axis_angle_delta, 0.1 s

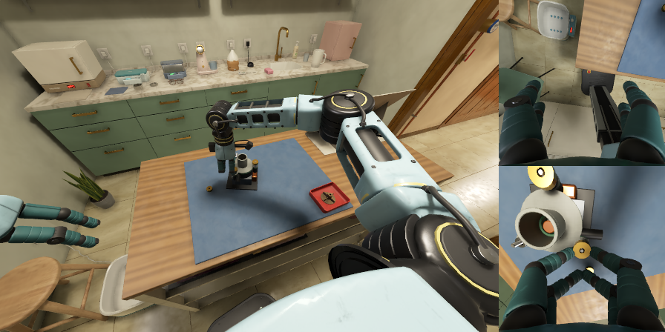R 534 -168 114, 0 0 -100, -89 45 0, 17, tips 18 -16 131, 19 17 131, -19 6 127, -19 -6 127. L 353 214 295, 0 0 -100, 0 -100 0, 112, tips 19 66 131, 19 -66 131, -19 -66 131, -19 66 131. Base. Head -28 47. Camera 125 -36 578, 60 -33 -73, -47 -88 0

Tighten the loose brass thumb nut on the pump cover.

right position: -0.2 -0.1 0.0; rotation: -0.05 0.04 1.00 1.1; gripper: 0.3; thumb: 0.0 0.4 -0.1; index: 0.0 -0.5 -0.2; middle: 0.0 -0.2 0.0; ring: 0.0 0.2 0.0
left position: 0.0 -0.1 0.0; rotation: 0.98 -0.16 0.08 0.1
base: 0.0 0.0 0.0
head: 0.2 0.0
